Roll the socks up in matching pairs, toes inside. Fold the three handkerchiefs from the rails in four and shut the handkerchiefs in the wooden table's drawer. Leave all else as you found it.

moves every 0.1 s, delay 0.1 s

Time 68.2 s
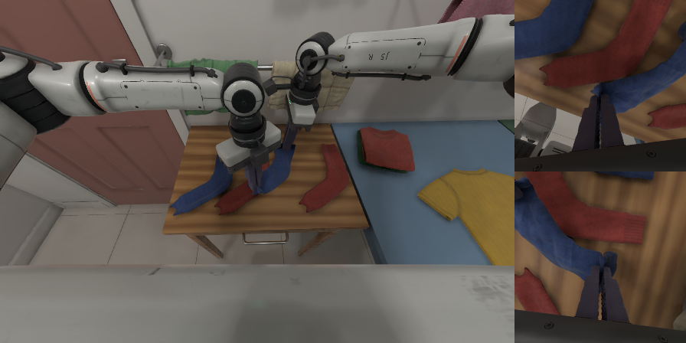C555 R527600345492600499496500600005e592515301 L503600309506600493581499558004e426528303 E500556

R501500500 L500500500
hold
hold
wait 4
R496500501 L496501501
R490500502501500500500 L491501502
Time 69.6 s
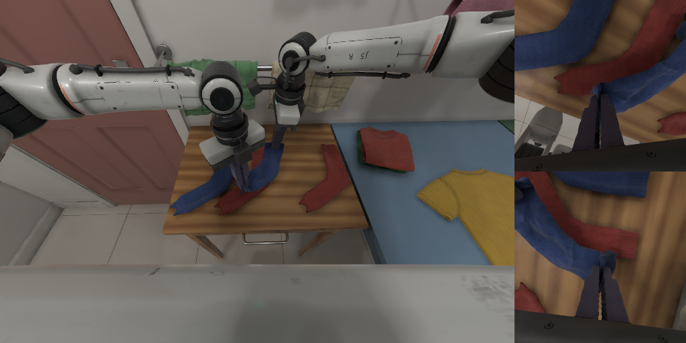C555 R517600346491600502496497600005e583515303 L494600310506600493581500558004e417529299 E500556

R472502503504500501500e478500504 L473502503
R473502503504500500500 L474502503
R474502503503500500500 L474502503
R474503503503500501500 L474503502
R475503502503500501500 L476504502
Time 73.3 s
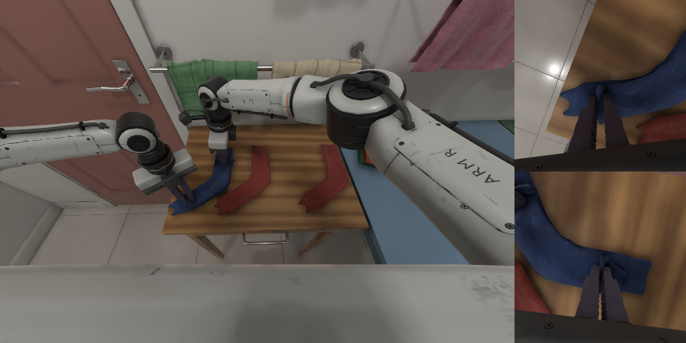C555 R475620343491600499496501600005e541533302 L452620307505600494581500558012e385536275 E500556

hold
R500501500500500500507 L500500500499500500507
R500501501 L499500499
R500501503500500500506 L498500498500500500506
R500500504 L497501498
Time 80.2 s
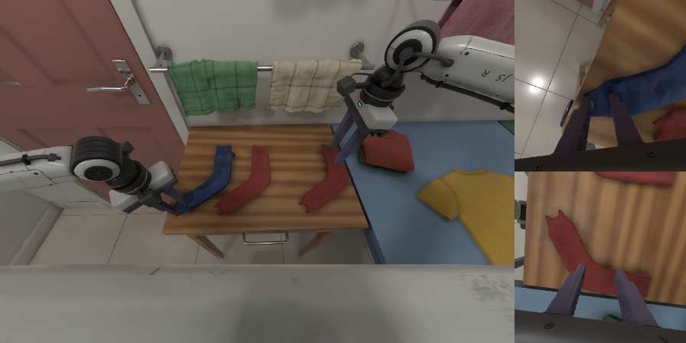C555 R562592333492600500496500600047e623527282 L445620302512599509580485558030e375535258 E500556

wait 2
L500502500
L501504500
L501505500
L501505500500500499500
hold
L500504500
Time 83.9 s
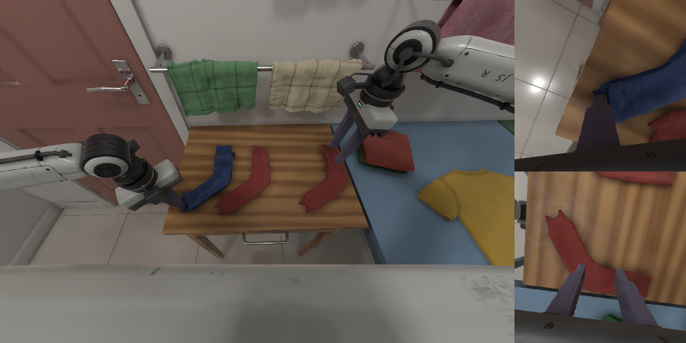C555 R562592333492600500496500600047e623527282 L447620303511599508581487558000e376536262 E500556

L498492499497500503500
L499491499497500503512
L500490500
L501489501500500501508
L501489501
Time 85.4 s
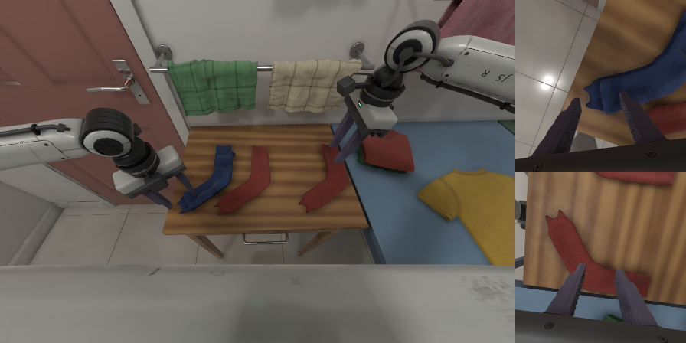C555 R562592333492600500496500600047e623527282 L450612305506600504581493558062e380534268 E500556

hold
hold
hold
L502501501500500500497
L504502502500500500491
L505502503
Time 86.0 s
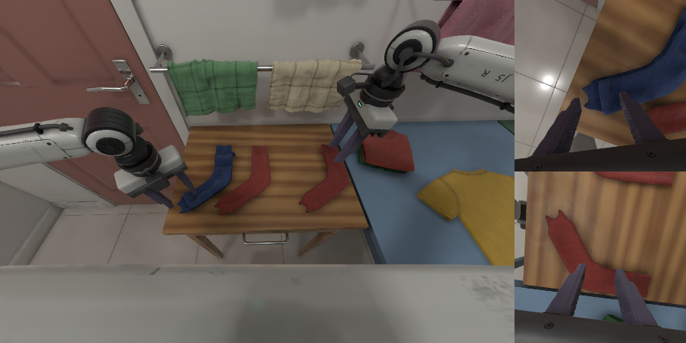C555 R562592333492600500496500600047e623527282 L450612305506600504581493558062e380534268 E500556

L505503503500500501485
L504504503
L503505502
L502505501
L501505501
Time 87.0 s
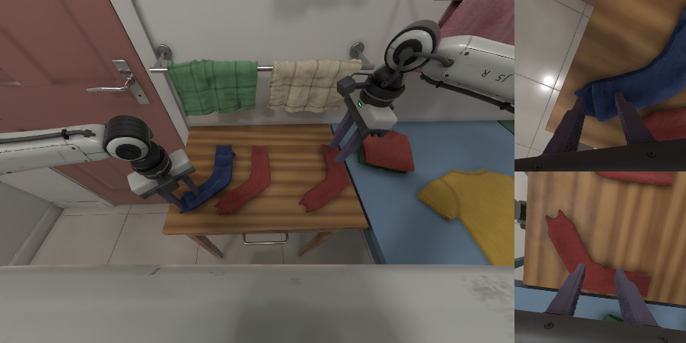C555 R562592333492600500496500600047e623527282 L453617307505600504581494558047e383536272 E500556

L500505500
hold
L500501500
hold
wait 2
L500503500
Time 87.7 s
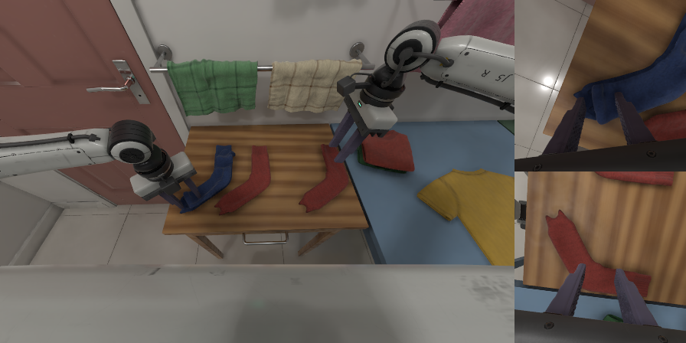C555 R562592333492600500496500600047e623527282 L453619307505600504581494558047e383537272 E500556

L500506500
L500507500499500500497
L500507500
L500506500
L500504500
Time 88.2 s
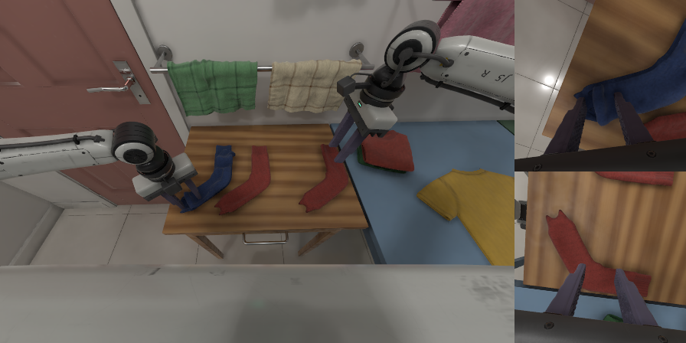C555 R562592333492600500496499600047e623527282 L453621307505600503581495558045e383538273 E500556

hold
L500503500
hold
L500503500501500500493
L501503501
L502504501500500500490
L502503502500499499490
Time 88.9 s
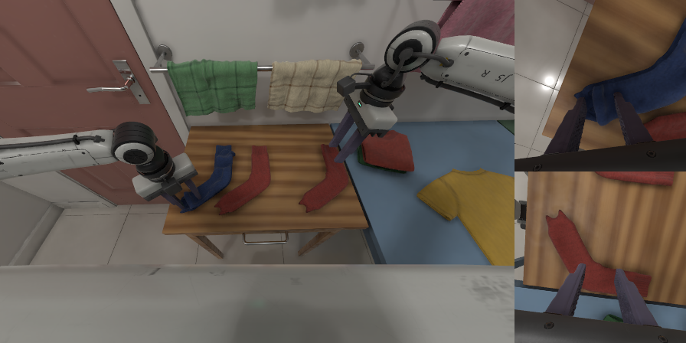C555 R562592333492600500496500600047e623527282 L453621307504600503581495558044e383538273 E500556

L503503502500500499490
L503503502
L503503501500500500493
L503504502
L502504502500500500493
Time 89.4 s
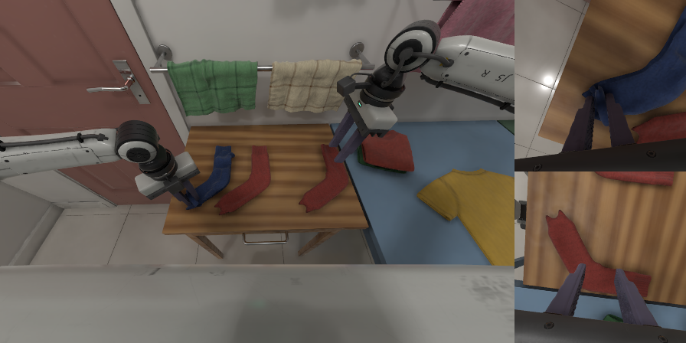C555 R562592333492600500496500600047e623527282 L454621308505600503581494558019e384538274 E500556

L502504502
L502504501500500500495
L502504501
L502504501
hold
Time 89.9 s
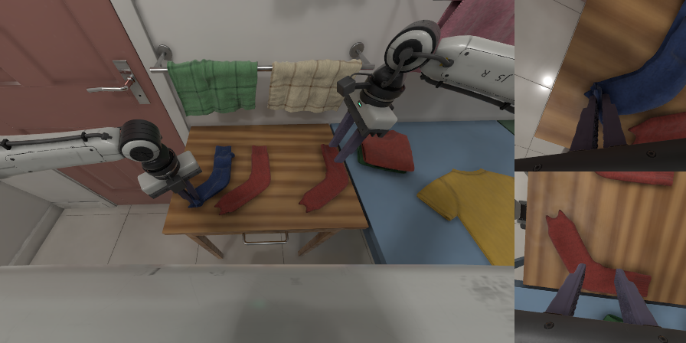C555 R562592333492600500496500600047e623527282 L455621309505600503581494558007e385539275 E500556

hold
hold
L500503500
hold
L500504500
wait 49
L500500500499500502500
L501500500497500504500
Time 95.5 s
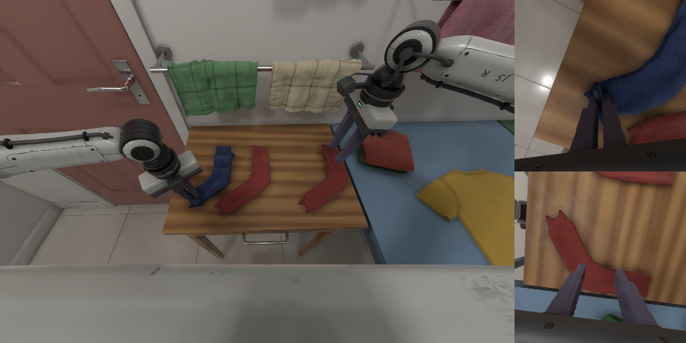C555 R562592333492600500496500600047e623527282 L455620309505600503581494558007e385539275 E500556

L501497501495499506500
L501493501494499508500
L501492501493500510500
L501492501493500511500
L501493501492500512500
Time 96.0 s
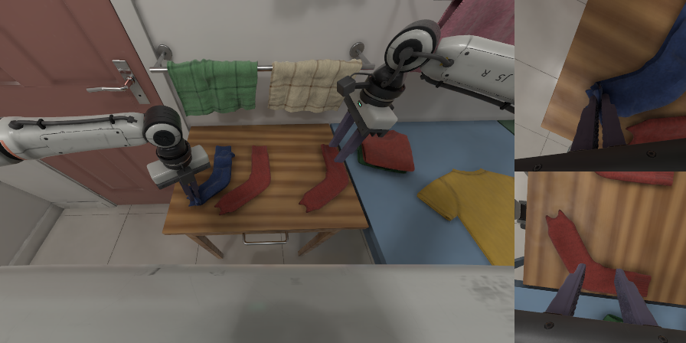C555 R562592333492600500496500600047e623527282 L456618309490599493581512558006e393538284 E500556

L502495501492500511500
L502497502492500511500
L502498502493500511500
L503498502493500511500
L503498502492500511500e533496516
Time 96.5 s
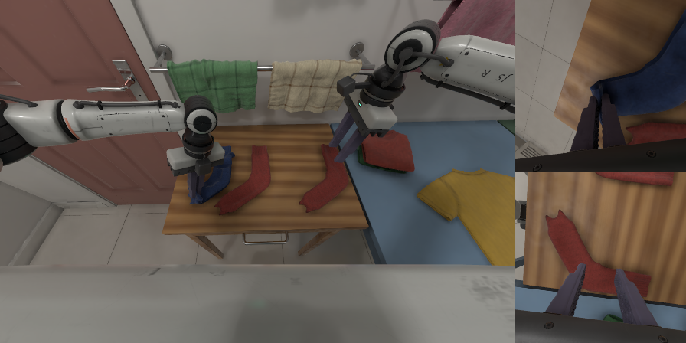C555 R562592333492600500496500600047e623527282 L457615310470593478575537554006e408537295 E500556

L503498502492500511500e536490516
L503498502493501511500e536488514
L504499502493501511500e536493511
L504499503493500511500e538495509
L504501504493500511500e540499507
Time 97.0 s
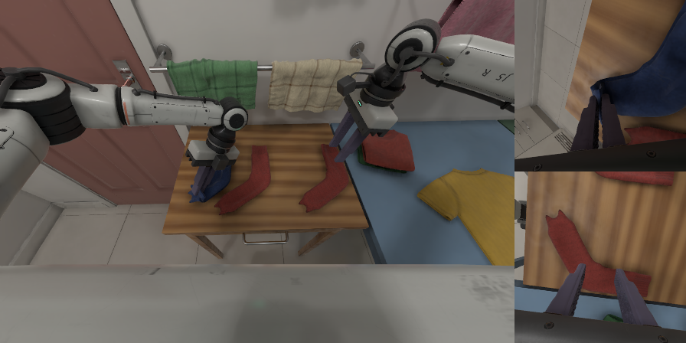C555 R562592333492600500496500600047e623527282 L459614311451580465565560547006e427534303 E500556

L505503504492500511500e541505504
L505504503493500510500e540507502
L505504503494500509500e535510499
L504504502495500507500
L502503502497500504500
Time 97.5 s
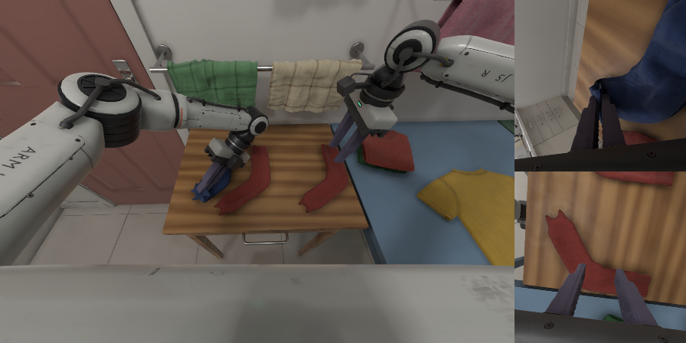C555 R562592333492600500496500600047e623527282 L461616313438564455552577537006e448536305 E500556

L501501501499500502500
hold
hold
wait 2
L500500501
L501500502
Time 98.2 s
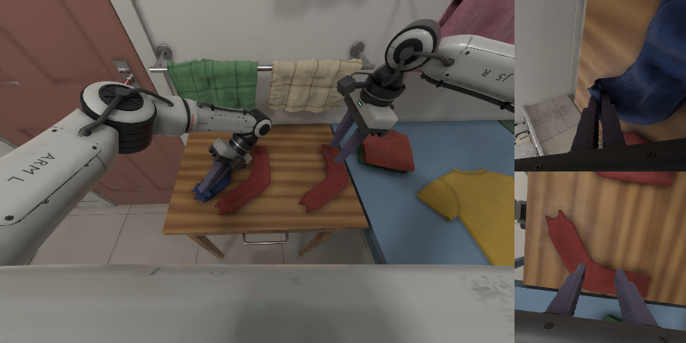C555 R562592333492600500496500600047e623527282 L462616313436561453550579536006e453539304 E500556

L502499502500501500500
L503498502501501500497
L502498502
L501498501500500500504
L500498500
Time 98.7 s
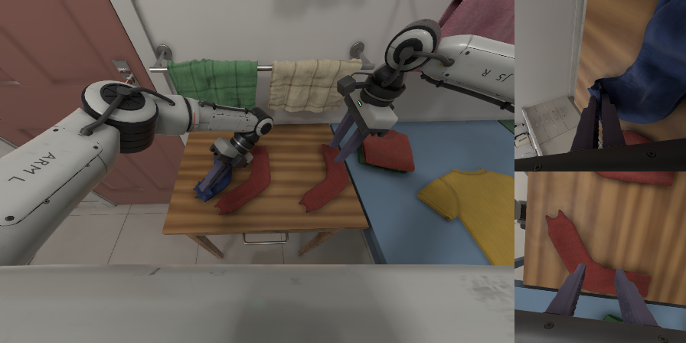C555 R562592333492600500496500600047e623527282 L463616314436562454550579536005e454539304 E500556

L499497499500500500512
L498497499
L498498499500500500515
L498498498
hold
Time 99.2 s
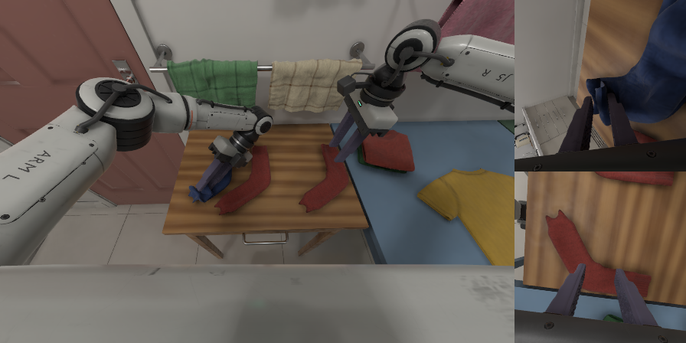C555 R562592333492600500496500600047e623527282 L462614314436562454550579536024e453538304 E500556

L500498500
L502498501
L506499504
L509500507500500500503
L511500508
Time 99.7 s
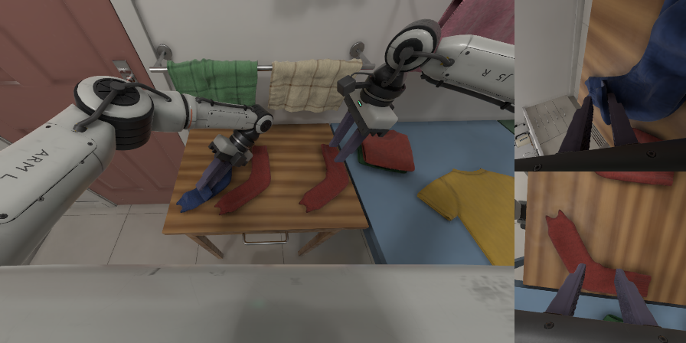C555 R562592333492600500496500600047e623527282 L463613315436562454550579536024e454537304 E500556

L511499507
L509499505501500498500
L505500504503500496504
L502499503506500493500
L501496501507501490503
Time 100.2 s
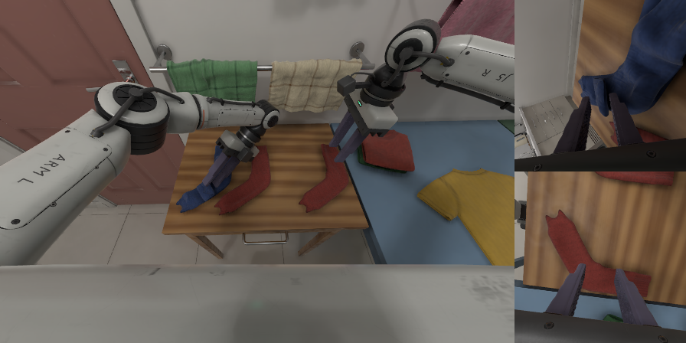C555 R562592333492600500496500600047e623527282 L468613318438564455552577538031e458538304 E500556

L500494500508500488500
L500493499508500488503e464476502
L499492499508500488500e467477500
L499492499507499488503
L499493500507499488500
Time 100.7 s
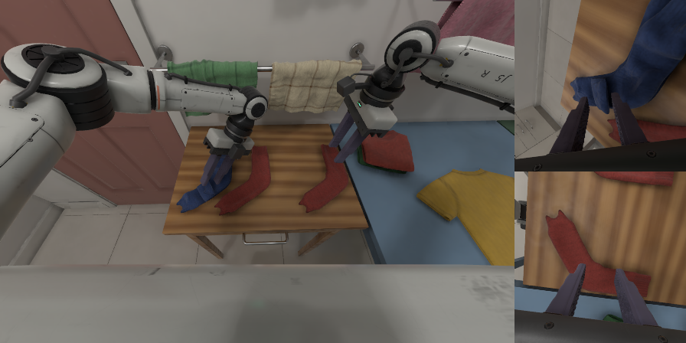C555 R562593333491600500496500600047e623527282 L468610318452582468567558547037e440527305 E500556

L499494500508500489504
L499496499508500488500
L499498499508500488503
L498498499508500488500
L497498498508500487503
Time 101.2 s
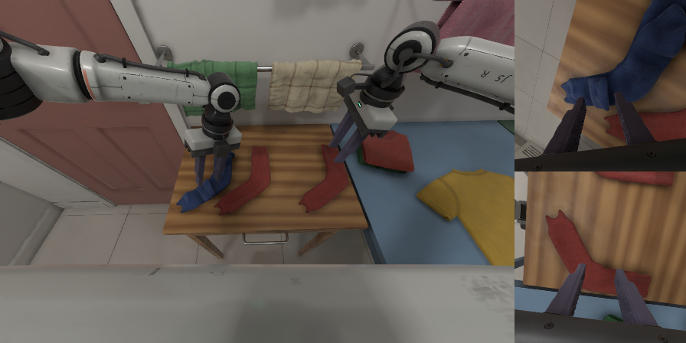C555 R562593333491600500496500600047e623527282 L467608318473594481577533555047e421520301 E500556

L497498498508500487500
L496498498508500488504
L496498497508500488500
L496498497508500488503
L495498497509500487500
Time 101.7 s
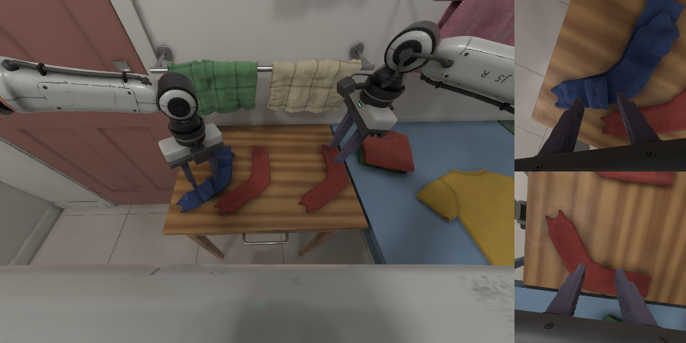C555 R562593333491600500496500600047e623527282 L466606317496600497582505558054e401520291 E500556

L495499496508500487500e466504470
L495499496507500489500
L496499497506500491503
L497499497505500494500
L497500498503500496500
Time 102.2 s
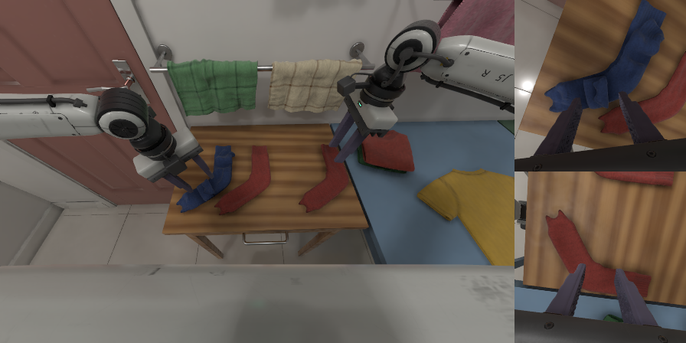C555 R562592333491600500496500600047e623527282 L463605315517598513580479556060e385522276 E500556

hold
L499500500500500499500
hold
hold
L502501501499500502497
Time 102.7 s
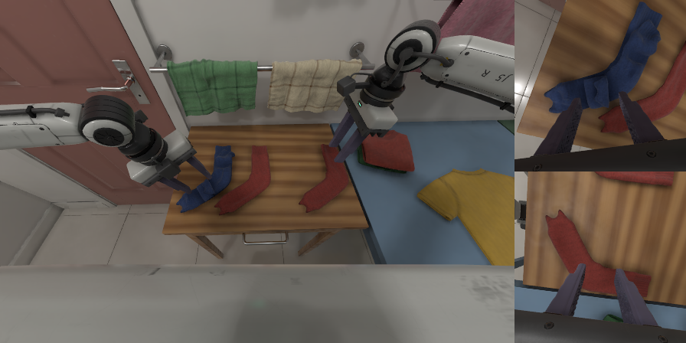C555 R562592333492600500496500600047e623527282 L462605314522596515579474556060e382523272 E500556

L503501503498500503492
L505502504497500504500
L506503505496499506492
L507503505495499508500
L507503506494500508493
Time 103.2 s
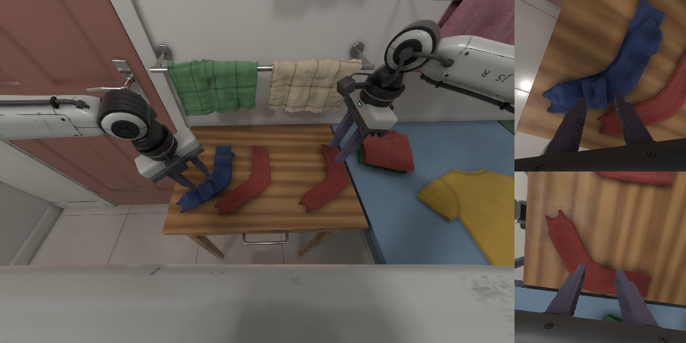C555 R562592333492600500496500600047e623527282 L464606316515598511580481557045e388522279 E500556

L507504506494500508500
L506505504494500508493
L504506503494500509500
L503506503495500509492
L502506502495500508500
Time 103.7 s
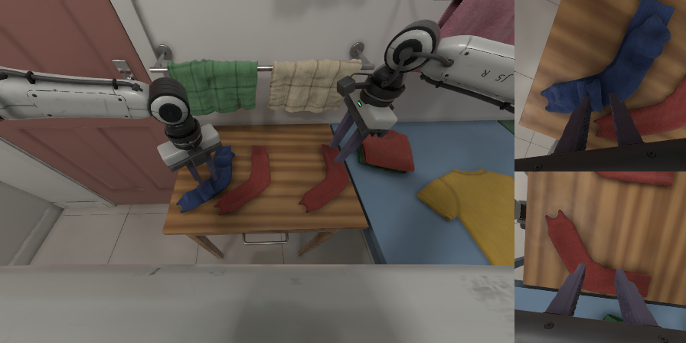C555 R562592333492600500496500600047e623527282 L468609318499600499581501558031e401521291 E500556

L501506501495500507500
L500506500496500506500
L500507500497500504500
L500508500498500502500e508501504
L500508500499500501497
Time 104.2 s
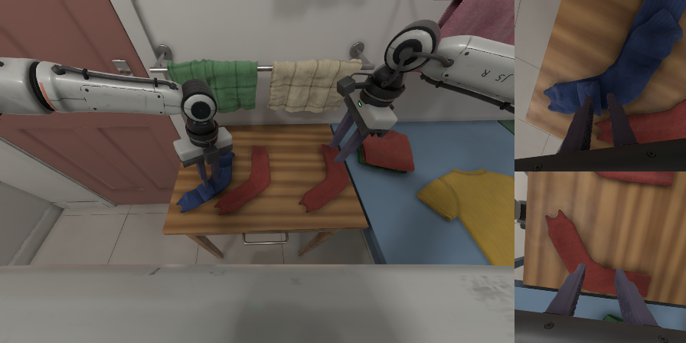C555 R562592333492600500496500600047e623527282 L468612319487599491580516558023e411522297 E500556

L500509500500500501500
L499510500
L500510500500500501500
L500509500
L500507500
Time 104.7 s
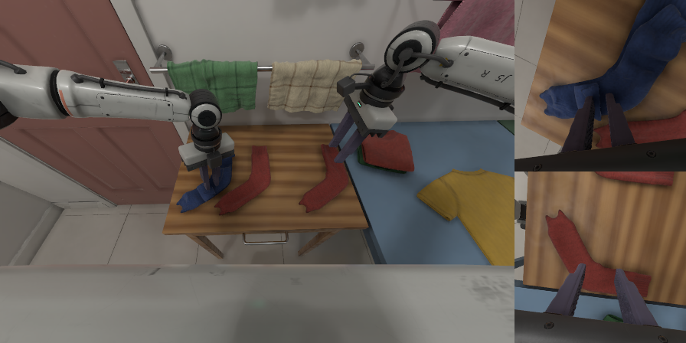C555 R562593333492600500496500600047e623527282 L468617319485598489580518557020e414524298 E500556

L500505500
hold
hold
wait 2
L500501500500500499500
hold
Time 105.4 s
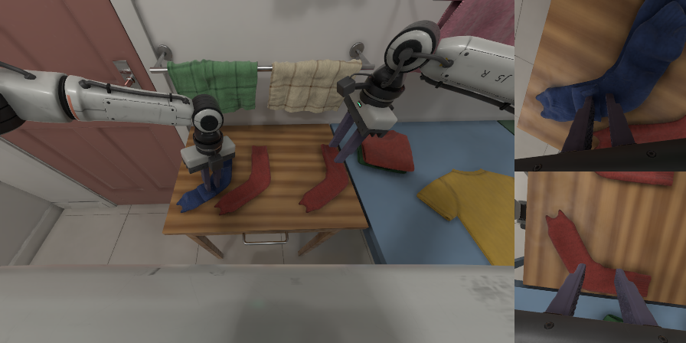C555 R562593333492600500496500600047e623527282 L468619319485598489580518557020e414526298 E500556

L500502500501500498503
L499502500502500498500
L498501499502500498509
L498501498501500497500
L498502498501500497506
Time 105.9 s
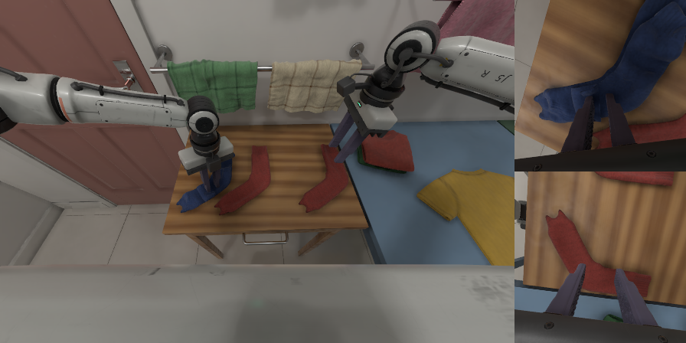C555 R562592333492600500496500600047e623527282 L468620319488599492580515558028e411526297 E500556

L497502498502500497500
L497502498502500497506
L496502498501500498500
L496501498501500498506
L496502498502500498500
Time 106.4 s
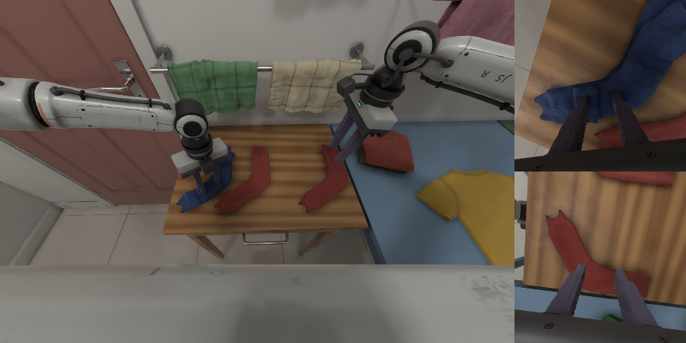C555 R562592333492600500496500600047e623527282 L467620318494600495581508558039e406526294 E500556

L497502498502500498507
L496502497501500498500
L496502497501500498507
L496502497501500498500
L496502497501500499507
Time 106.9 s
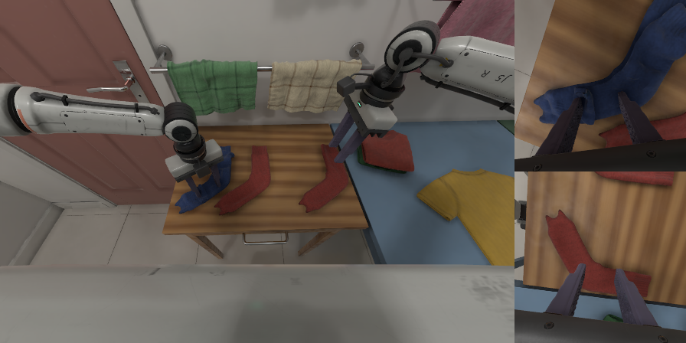C555 R562593333492600500496500600047e623527282 L465620317498600498581503558058e402526291 E500556

L496502497501500499500
L496502498500500499508
L495503497500500499500
L495503497500500499509
L495503496
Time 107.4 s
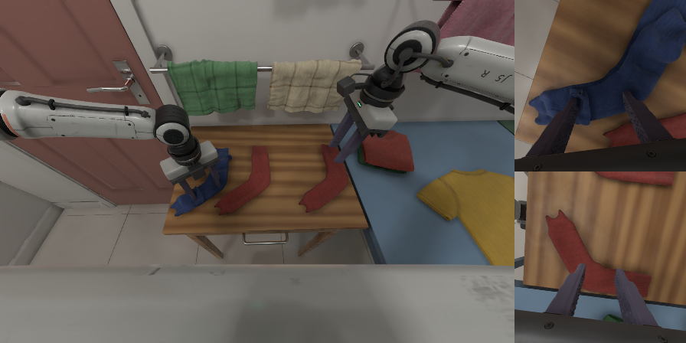C555 R562593333492600500496500600047e623527282 L463620316500600500581500558072e398526289 E500556

L495503496500500500508
L495503496
L495503496500500500509
L495503497
L495503497500499500506
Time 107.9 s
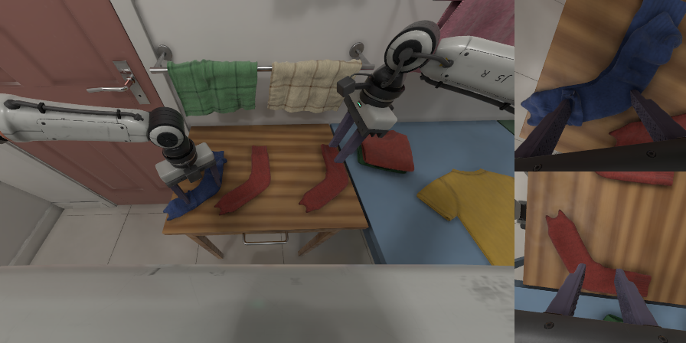C555 R562593333492600500496500600047e623527282 L461620314500600500582500558097e396526287 E500556

L495503497
L495503497500500500503
hold
L498502499
L498502499
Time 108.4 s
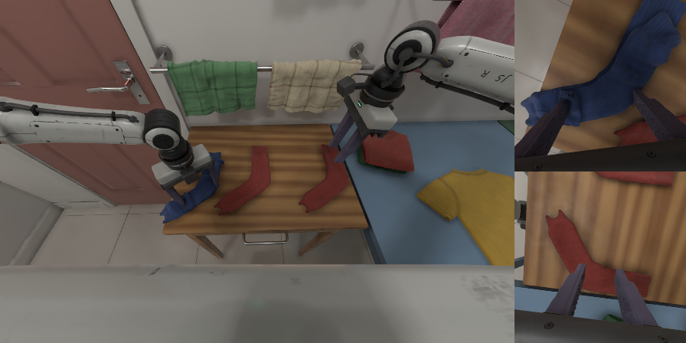C555 R562592333492600500496500600047e623527282 L460620313500600500581500558105e395526286 E500556

L498503499500500499500
hold
hold
L499502499
L499502499501500499497
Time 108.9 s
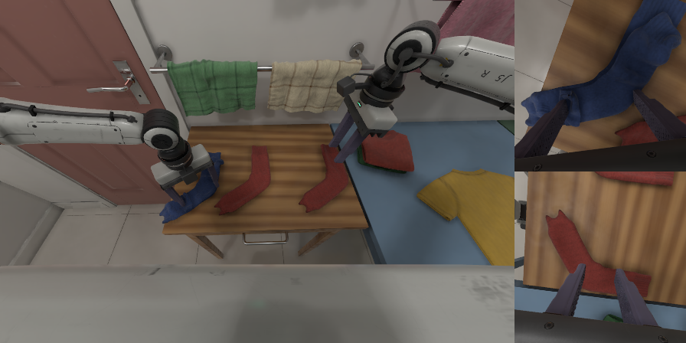C555 R562593333492600500496500600047e623527282 L459620313500600500581500558105e394526286 E500556

L499501499502500498500
L499501499502500497500e492499493
L499501499502500496500e491497492
L499500499503500496492
L498501498503500496500
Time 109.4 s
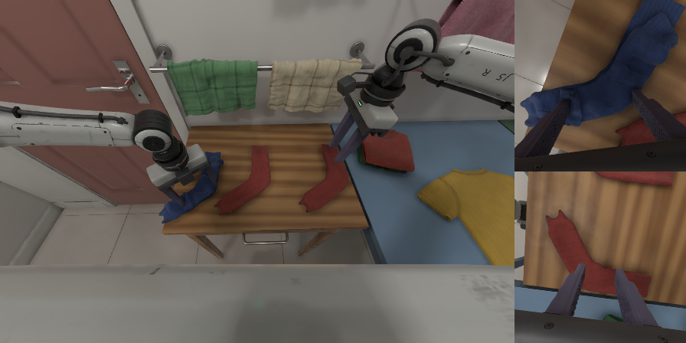C555 R562592333491600500496500600047e623527282 L459619312504600503581495558094e392525284 E500556

L497501498502500496490
L495501497502500496489
L494502496502500497490
L493503495502500497487
L493502495502500497482
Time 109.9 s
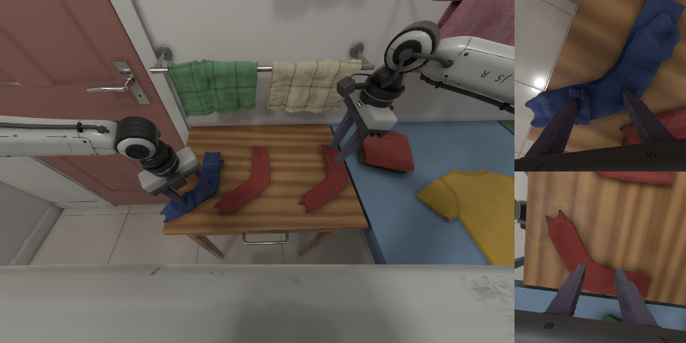C555 R562593333492600500496500600047e623527282 L457619311510599507581488558069e387526278 E500556

L492502494
L493502495501500498489
L494503495501500498500
L494503496
L495503497498500502497
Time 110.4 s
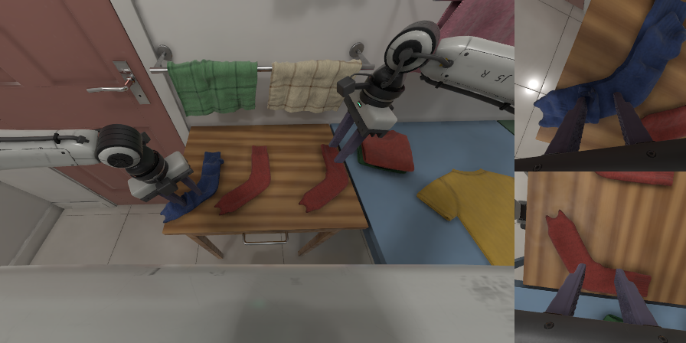C555 R562593333491600500496500600047e623527282 L454619308514599510580483557044e381527271 E500556

L497504499496500506500
L499505500495500508500
L499505499494499508500
L498505499494500508500
L498505499495500507497
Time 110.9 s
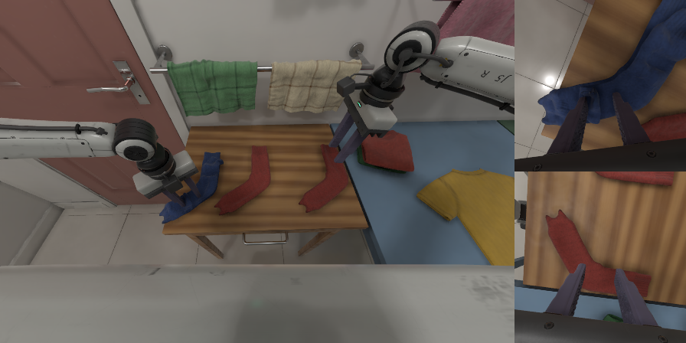C555 R562593333492600500496500600047e623527282 L453620308503600502581497558040e386526277 E500556

L499505499495500507500
L499504500496500506500
L499504500497500504500
L499505500498500503500
hold
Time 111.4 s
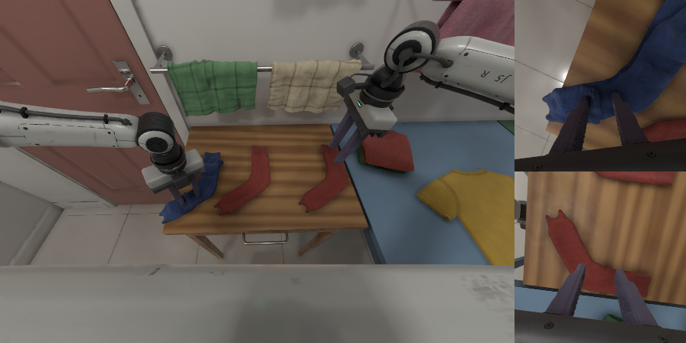C555 R562593333492600500496500600047e623527282 L453620308493600495581509558037e393525285 E500556

L499505499499500501503
hold
hold
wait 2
L499506500
L500506500500499500506
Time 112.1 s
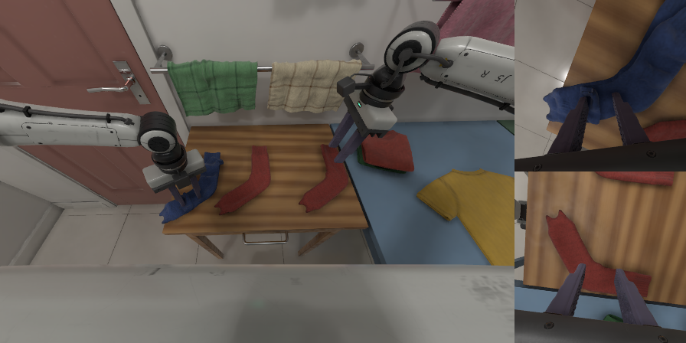C555 R562593333492600500496500600047e623527282 L453620308492600494581510558040e394525285 E500556

L500506501
L501507501500500500506
L502507502500500499500
L502507502499500499506
L502508502499500500500
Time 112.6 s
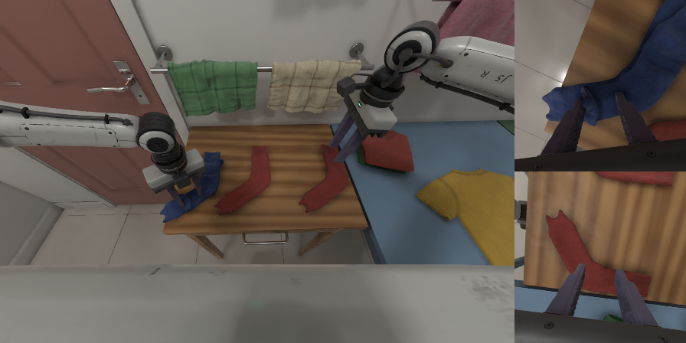C555 R562593333492600500496499600047e623527282 L453620309493600496581508558049e393525285 E500556

L502508501500500500507
L502508501
L502509501500500500506
L502509502
L501508501499500500507
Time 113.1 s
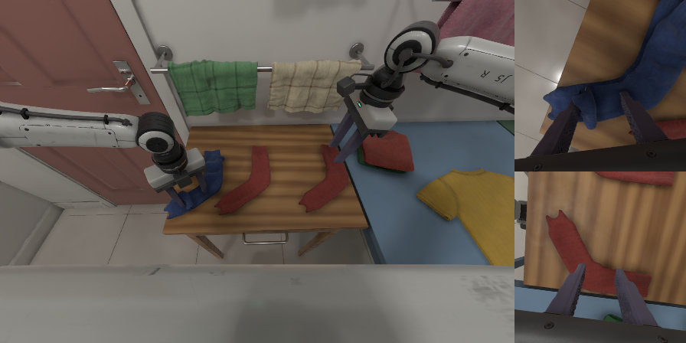C555 R562592333492600500496499600047e623527282 L455620310496600498581504558065e393526285 E500556

L501508501499500500500
L501508501499500500507
L502508501
L502508501499499501507
L502508501
